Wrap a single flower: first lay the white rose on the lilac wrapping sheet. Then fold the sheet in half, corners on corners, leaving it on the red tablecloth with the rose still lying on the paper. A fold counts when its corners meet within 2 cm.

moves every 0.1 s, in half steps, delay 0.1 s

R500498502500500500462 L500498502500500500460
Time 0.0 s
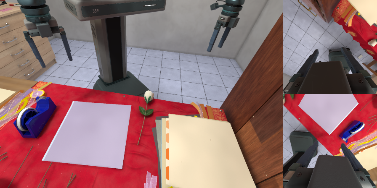C543 R423569367500600500418500443080e426506393 L590569411500600499418500443080e576506433

R504498501 L498498500500504500460
R510498499500502500500 L494498499500508500460
R522498495500506500500 L486498498500516500460
R535498491500510500500 L479498495500528500463
R551498489500514500500 L471498492500540500500
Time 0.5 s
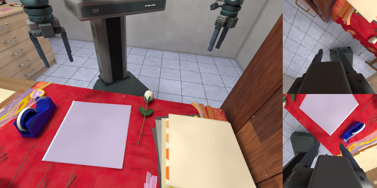C543 R428569366500600500415500447054e430506391 L588569410500600500411500454040e574506432

R567498485500518500500 L462498487500552500500
R580498480500522500500 L454498484500562500500
R594498476498526498500 L447498483500572500500
R602498475498528498500 L443498481500578500500
R600498477500528500500 L443498481500578502500
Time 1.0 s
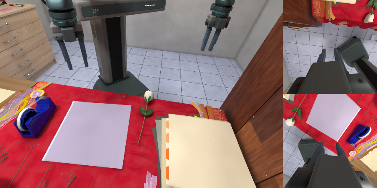C543 R450569360500600500406499465042e448506386 L575569406501600500401501510026e563506429

R602498475500526500500 L443498479500578502500
R600496475500526498500 L443496479498578502500
R600496475500528498500 L441496481498578500500
R600496475500528498500 L441496481500578500500
R602498475500528498500 L441498479500580500500
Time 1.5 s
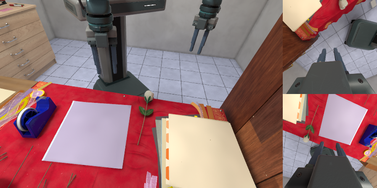C543 R477568353499600500401499490042e470506377 L560568400500600500432500574026e550506424

R600498475500528498500 L443498481500578502500
R596498478500526500500 L445498483500574502500
R586498479500522500500 L452498484500566502500
R570498483500518498500 L460498487500556500500
R555496487500516498500 L468496490498544500500
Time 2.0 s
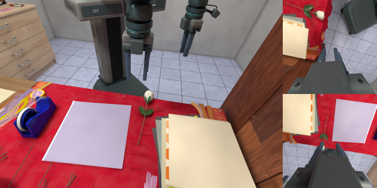C543 R501569346500600500401500512042e491506370 L547569395500600501489499599026e539506419

R539496491498512500500 L477496493498530500500
R526496495498506500500 L485496496500518502500
R512496498 L492496499500510500500
L496496501500504500500
hold
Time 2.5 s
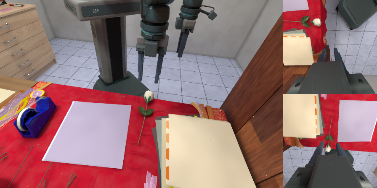C543 R507569344500600500402500517042e496506368 L543569393500600500506500600026e536506418

hold
R500496502
hold
R500498502 L500498502
R500504502 L500504502
R500514502e500518498 L500514502e502518500
R500528502e500532498 L500528502e500532500
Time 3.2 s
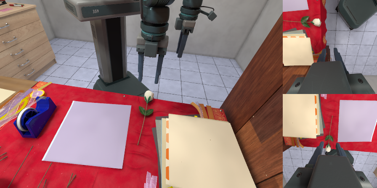C543 R507570345500600500401500517042e496507368 L543570393500600500506500600026e537507418

R498540502e500540498 L500540502e500540500
R498550502e500546498 L500550502e500546500
R500556502e500546498 L500556502e500546500
R500556502e500544498 L498556502e500544500
R500556502e500544498 L498556502e500544500
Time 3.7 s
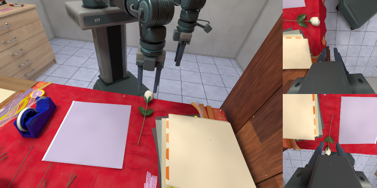C543 R507582345500600500401500517042e496519368 L543582394500600500506500600026e537519418

R498556502500502500500e500544498 L498556502e500544500
R500554500e500546498 L500554500e500546500
R500556500e500546498 L500556500e502546500
R500556502e500544498 L500556502e500544500
R498556502e500544500 L500556502e500544502
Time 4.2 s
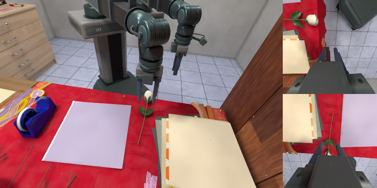C543 R507595345500600500402500518042e496532368 L543595393500600500506500600026e537532418

R500556502e500546500 L500556502e500546500
R500554502e500544498 L500554502e500544500
R500556502e500546498 L498556502e500546500
R500550502e500544498 L498552502e500544500
R500542502e500546498 L500544500e500546500
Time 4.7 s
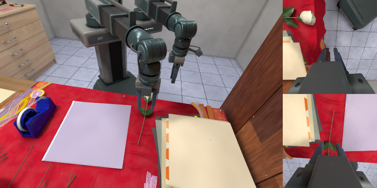C543 R507607345500600500402500518042e496544368 L543607394500600500506500600026e537544418

R500528502e500532498 L500528500e502532500
L500510502
hold
hold
hold
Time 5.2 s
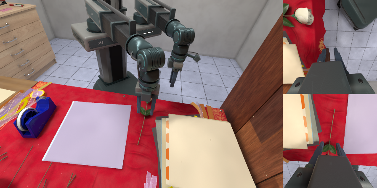C543 R507611345500600500402500518042e496548368 L543611394500600500506500600026e537548418

R498498500
R498508500e500512498 L500508500e500512500
R500524502e500528498 L500524500e500528500
R500540502e500540498 L498540502e500540500
R500546502e500546498 L498546502e500546502
R500544500e500546498 L500544502e500546500
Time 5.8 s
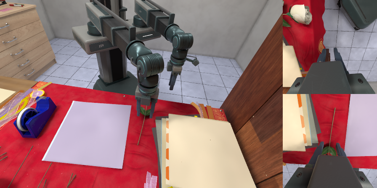C543 R507619345500600500402500518042e496556368 L543619394500600500506500600026e537556418

R500532500e500536498 L500532500e502536500
L500514502
hold
hold
hold
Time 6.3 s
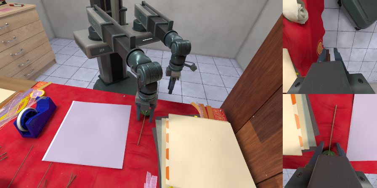C543 R507623345500600500402500518042e496560368 L543623394500600500506500600026e537560418

R500498502
R500498502500500500460
R500498502500500500460
R500496502500500500460
hold
R498496502500500500473
hold
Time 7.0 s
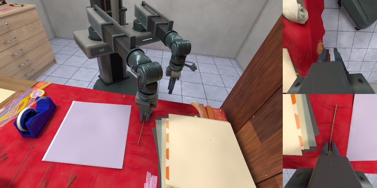C543 R507623345500600500402500518003e496560368 L543623394500600500506500600026e537560418

hold
hold
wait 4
R500486500e500490498 L500486500e500490500
R500470500e500474498 L500470500e500474500
R500456502e500460500 L498456502e500460500
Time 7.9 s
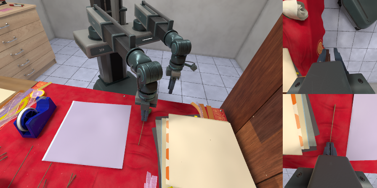C543 R507621344500600500402500518001e496558368 L543621393500600500506500600026e537558418

R500454502e500458500 L498456502e500458502
R500464502e500468500 L500466502e500468500
L500482500
hold
hold
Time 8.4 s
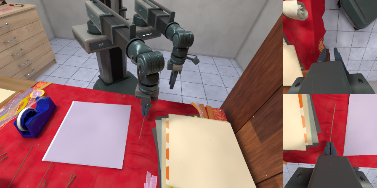C543 R507615345500600500402500518001e496552368 L543615393500600500506500600026e537552418

hold
R498496500500498500500
R494496499500494500500 L494496499
R487496494500488500500 L485496494
R476496485500476500500 L470496488
R463496477500464500500 L457496479
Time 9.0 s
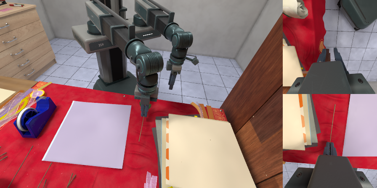C543 R505615343500600500401500511001e494552366 L541615392500600500506500600026e534552417

R448496468500450500500 L440496469
R439496461500440500500 L427496463
R432496458500432500500 L418496460
R428496455500428500500 L416496456
R426496455500428500500 L416496456
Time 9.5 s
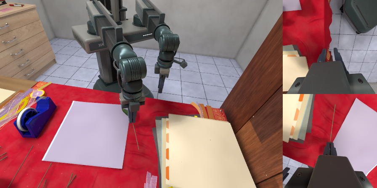C543 R490615334500600500408500461001e480552357 L523615383500600500506500600026e518552407

R428496455500428500500 L416496456
R428496455500428500500 L414496457
R428496455500428500500 L414496457
R430496457500428500500 L416496458
R434496460500432500500 L423496462498502500500
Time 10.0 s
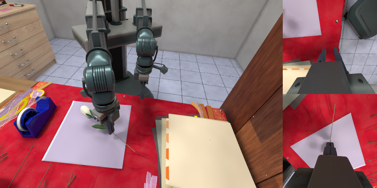C543 R470615321500600501451501413001e464552345 L500615371500600501506499600026e499552396

R443496465498442500500 L433496466
R456496473498456500500 L448496474
R472494483500470500500 L468496484
R483494490500482502500 L481496490
hold
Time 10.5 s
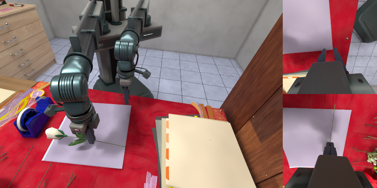C543 R458615314501600501491501400001e455552339 L486615364500600500507500600026e489552389

R498496502
R500496502
hold
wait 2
R500500502 L500502502
R500514502e498518500 L500514502e500518498
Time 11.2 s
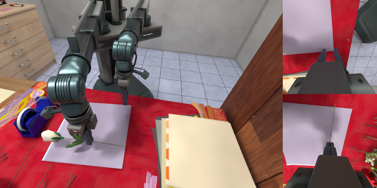C543 R457615313500600501492501400001e455552339 L485615363500600500507500600026e489552389

R500528502e498532500 L500530502e500532498
R500536502e498540500 L500538502e500540498
R500532502e500536500 L500532502e500536498
R500516502e500520500 L500516502e500520498
hold
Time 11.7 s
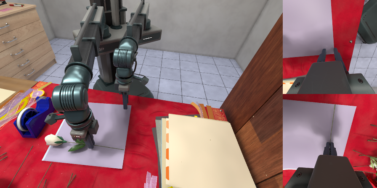C543 R457623313500600501492501400001e455560339 L485623363500600500507500600026e489560389

hold
R500494502500498500525
hold
R500496502
hold
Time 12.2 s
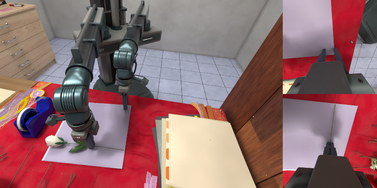C543 R457623313500600501493501400001e455560339 L485623363500600500507500600026e489560389

hold
hold
hold
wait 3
R500490502e500494500 L500490502e500494498
R500476502e500480500 L500478502e500480498
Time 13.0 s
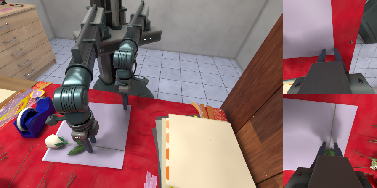C543 R457623313500600501493501400026e455560339 L485623363500600500507500600026e489560389

R500464502e500468500 L500464502e500468498
R500462502e500466500 L500462502e500466498
R500474502e500478500 L500474502e500478498
hold
hold
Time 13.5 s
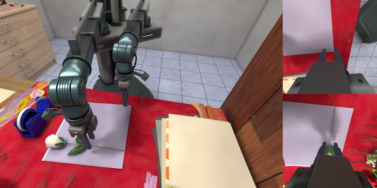C543 R457617313500600501493501400026e455554339 L485616364500600500507500600026e489554389

hold
hold
R495496511
R487496524
R474496548 L500496500
R462496567
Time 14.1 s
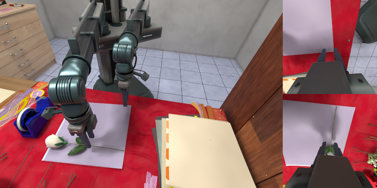C543 R455617317500600501493501400026e453554344 L485617363500600500507500600026e489554389

R448496585 L500496500500498500500
R442496596
R439496603498500498500 L500496500
R439496605
R439496605 L500496500
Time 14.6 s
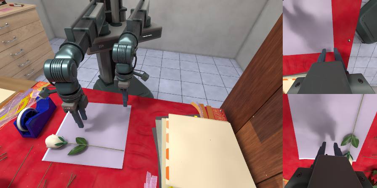C543 R441617340501600499493499400026e439554369 L485617363500600500506500600026e489554389

R440496602 L502498500
R445496592
R453496577
R467496555
R480496535 L500496500
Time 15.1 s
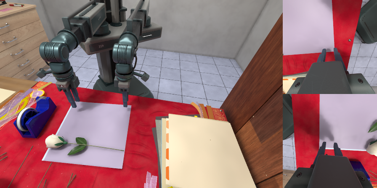C543 R427617363501600499493499400026e429554390 L485617363500600500506500600026e489554388

R492496517
hold
hold
hold
R501496504500498502500
R499496506
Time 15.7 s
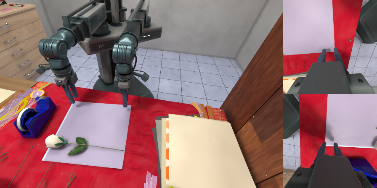C543 R426617366500600500493500400026e428554392 L485617362500600500506500600026e489554388

R497496506
R495496505
R499496504
hold
hold
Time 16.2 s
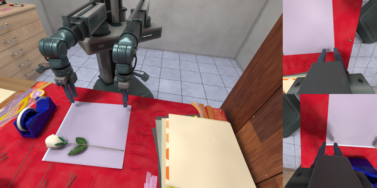C543 R425617367500600500494500400026e428554393 L485617362500600500506500600026e489554388

hold
R500502502 L501502504
R500514502e500518498 L501514504e500518500
R500530502e500532498 L500530502e500532500
R500540502e500542498 L500540500e500542498
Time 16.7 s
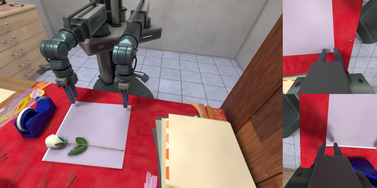C543 R425620367500600500494500400026e428557393 L485620363500600500506500600026e489557388

R500536502e500540498 L500536502e500540500
R500522502e500526498 L500522502e500526500
hold
R500498500 L500498500
L500498500
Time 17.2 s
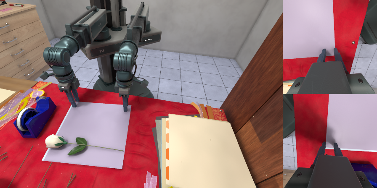C543 R425625368500600500494500400026e428562393 L485625363500600500506500600026e489562388

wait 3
R500498500
R500500500 L500500500
L500502500
hold
hold
L500500500
R500494500e500494500 L500494500e500494498
R500488500e500488500 L500488500e500488498
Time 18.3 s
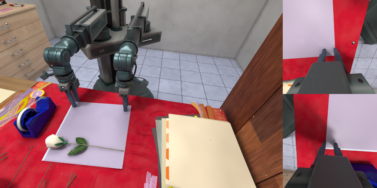C543 R425625368500600500494500400026e428562393 L485625363500600499506501600026e489562388

R500486502e500488500 L500486500e500488498
hold
hold
R502496500
hold
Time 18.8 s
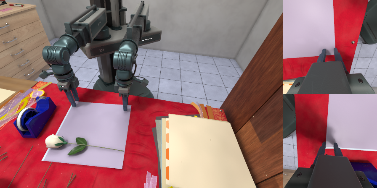C543 R425623367500600500494500400026e428560393 L485623362500600500506500600026e489560388

R502496498
R502496498
R502496498
hold
R500496500
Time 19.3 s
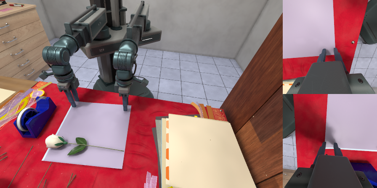C543 R425623366500600500494500400026e428560392 L485623362500600500506500600026e489560388

hold
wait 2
R500502502e500506500 L500502502e500506502
R500510502e500514500 L500510502e500514502
R500514502e500516500 L500514502e500516502
hold
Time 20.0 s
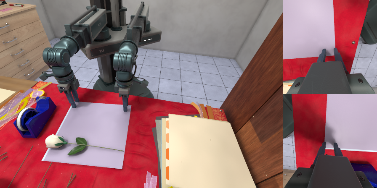C543 R425625367500600500494500400026e428562392 L485625363500600500506500600026e489562388

R500498500 L500498500
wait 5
R500500500 L500500500
hold
hold
hold
